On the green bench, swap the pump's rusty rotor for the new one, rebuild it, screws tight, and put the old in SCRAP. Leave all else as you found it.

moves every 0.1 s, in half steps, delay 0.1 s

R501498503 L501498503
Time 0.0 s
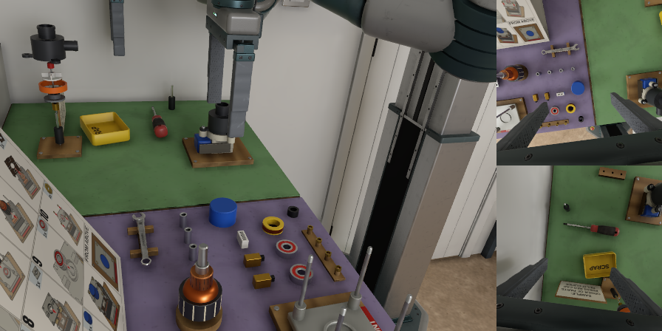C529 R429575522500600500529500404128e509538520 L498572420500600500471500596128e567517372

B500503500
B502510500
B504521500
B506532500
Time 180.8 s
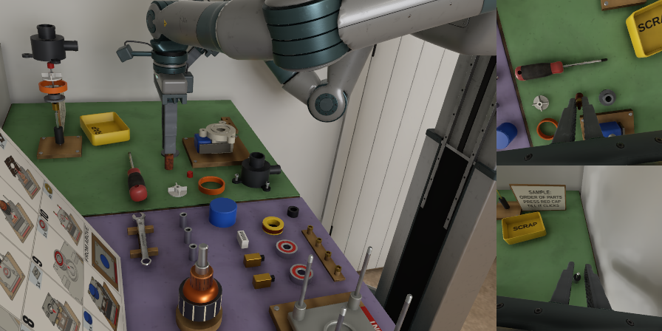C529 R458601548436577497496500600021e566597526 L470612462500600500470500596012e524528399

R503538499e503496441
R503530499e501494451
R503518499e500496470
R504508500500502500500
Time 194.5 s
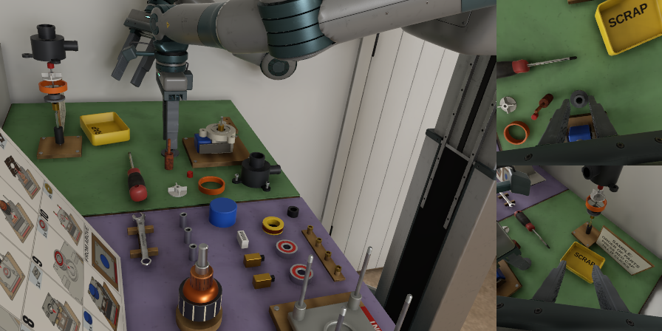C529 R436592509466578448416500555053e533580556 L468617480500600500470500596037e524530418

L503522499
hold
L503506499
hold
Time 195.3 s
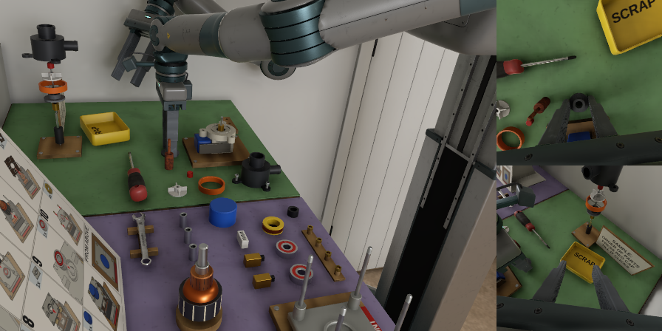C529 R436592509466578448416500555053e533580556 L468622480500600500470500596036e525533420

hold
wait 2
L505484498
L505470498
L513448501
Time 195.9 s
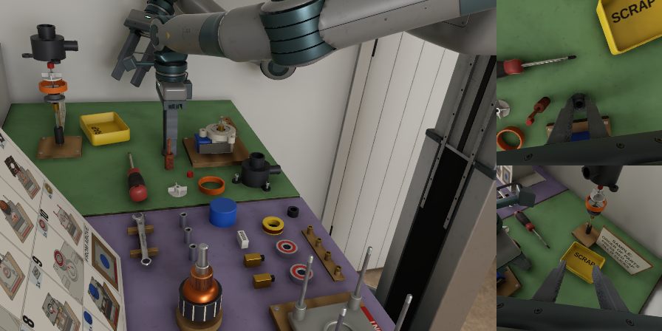C529 R436592509466578448416500555053e533580556 L468621480500600500470501596022e525533420

L523430503e489466469
L539408505e485456459
L553394509500500500500e484452454
L574392516e487454453
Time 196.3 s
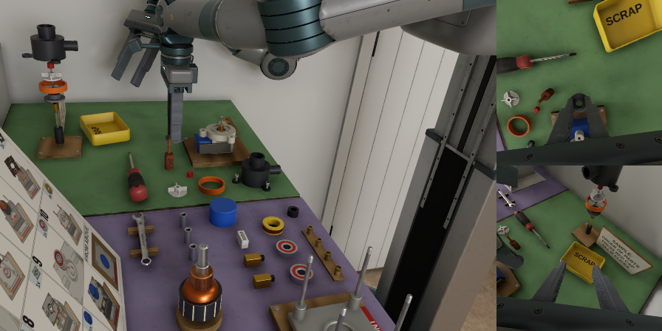C529 R436592509466578448416500555053e533580556 L471610481499600500470500596022e523528415

L590400518e489458459
L604418522
L607438523
L597468521
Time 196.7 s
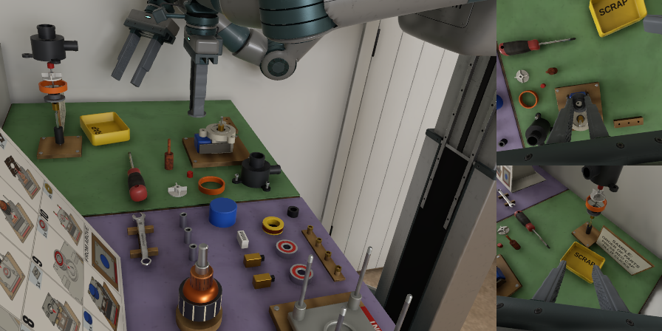C529 R436592509466578448416500555053e533580556 L484596484499600500470500596022e521521407

L580492516
L552512511
L531524504
L513520501
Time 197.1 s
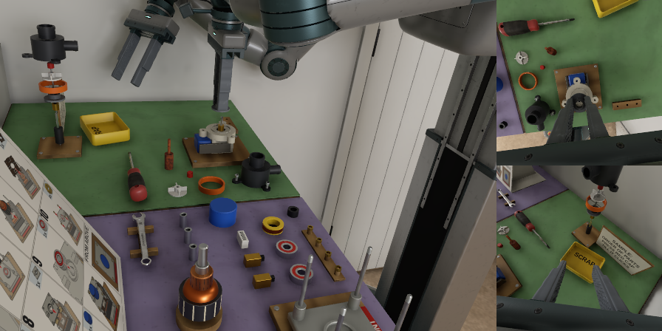C529 R436592509466578448416500555053e533580556 L496594486500600500470500595022e521522405

hold
L503502499
hold
hold
L503506499
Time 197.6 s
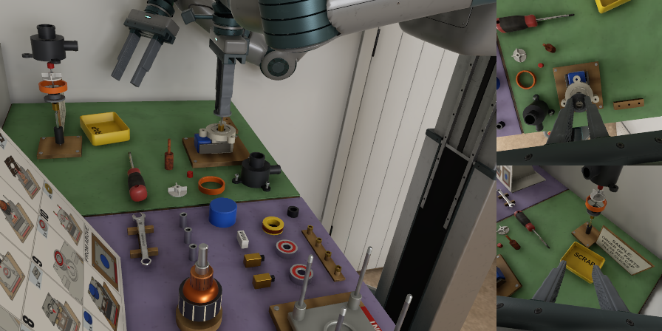C529 R436592509466578448416500555053e533580556 L497596486500600500470500595022e522524405

L503512499
L503518497
L503520499
L503526499
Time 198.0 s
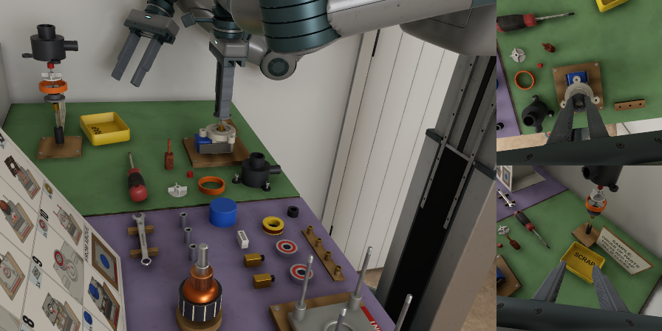C529 R436592509466578448416500555053e533580556 L497598486500600500470500596022e522525406

L503530499
L503526499
L503520499
L503512499
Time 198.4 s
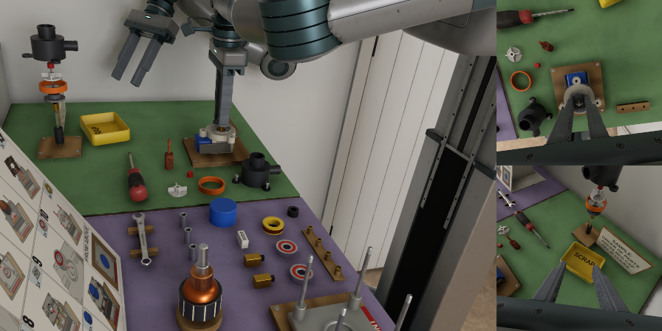C529 R436592509466578448416500555053e533580556 L497603486500600500470500596022e523528406

L503510499
L503510499
L503510499
L503512499
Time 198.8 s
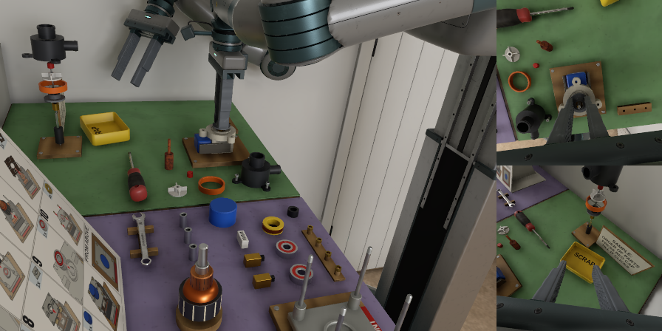C529 R436592509466578448416500555053e533580556 L496604486500600499470500595022e523529406

L503514499
hold
hold
hold
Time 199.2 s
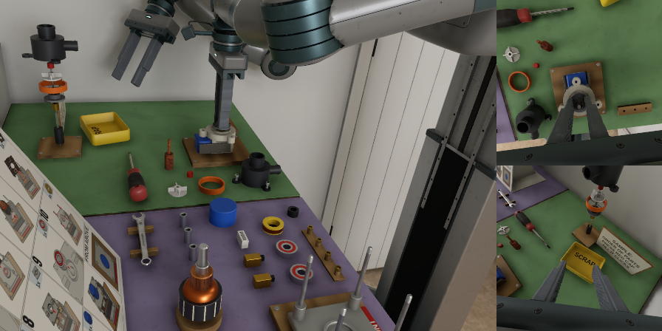C529 R436592509466578448416500555053e533580556 L497605486500600499470501595022e523529407

L503506497
L503500497502500501510
L503498497502500501507
hold
hold
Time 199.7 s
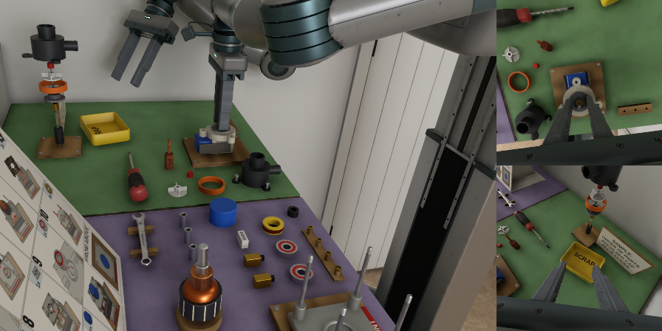C529 R436592509466578448416500555053e533580556 L496605486500600500470500596029e524529406

hold
L503492499
hold
L503498499
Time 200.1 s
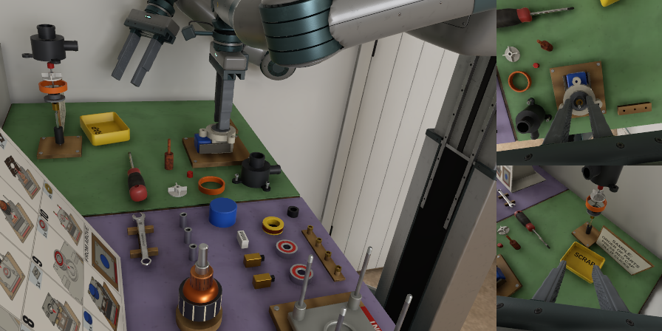C529 R436592509466578448416500555053e533580556 L497604486499600500470500596029e524529406

L503504499
L503508499e500500506
L503510499e500500504
L503510499
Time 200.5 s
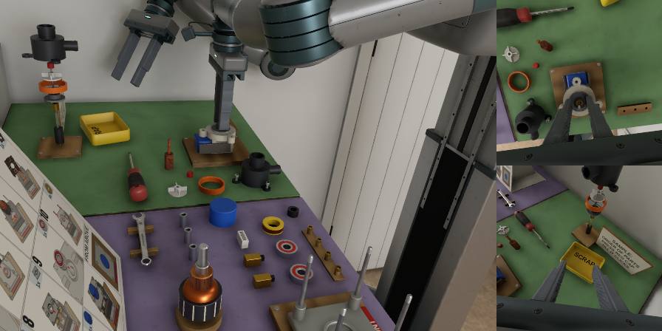C529 R436592509466578448416500555053e533580556 L497605486500600500470500596029e524529406

L503510499
L503508499
hold
hold
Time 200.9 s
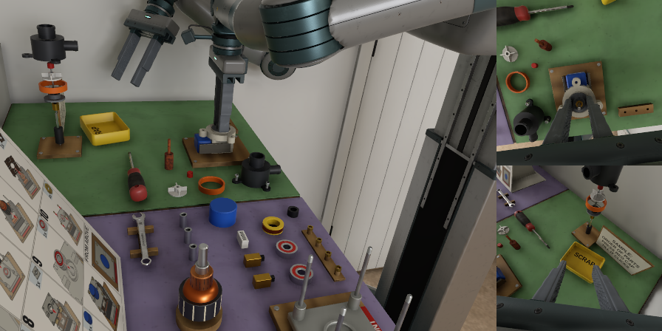C529 R436592509466578448416500555053e533580556 L497606486500600500470500596029e524529406

L503502499500500500508
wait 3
L503500499
L503484499
L503466497500500500530
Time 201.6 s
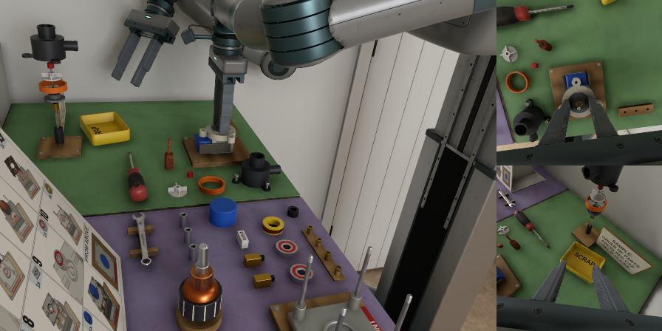C529 R436592509466578448416500555053e533580556 L497607486500600500470500595037e524529406

L502444494
L502432486
L502440460
L500458428
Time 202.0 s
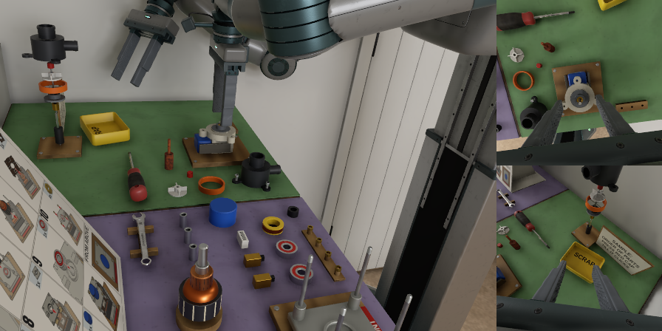C529 R436592509466578448416500555053e533580556 L497599485500600500470500596067e523526405

L500486396e513488406
L498504376e522494390
L499522363e532500383
L499532363
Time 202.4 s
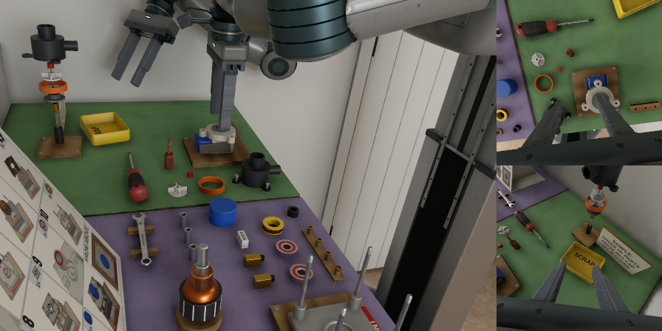C529 R436592509466578448416500555053e533580556 L496596470499600500470500595067e524523392

L500540372
L500548385
L500558418
L502564449
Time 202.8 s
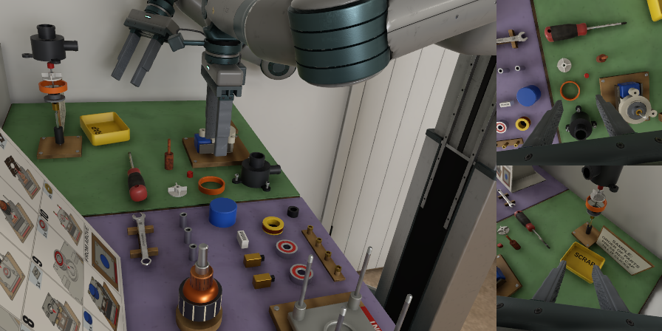C529 R436592509466578448416500555053e533580556 L495603450500600500470500595067e530525375

L503562477
L502552490
L502534496
L503518499
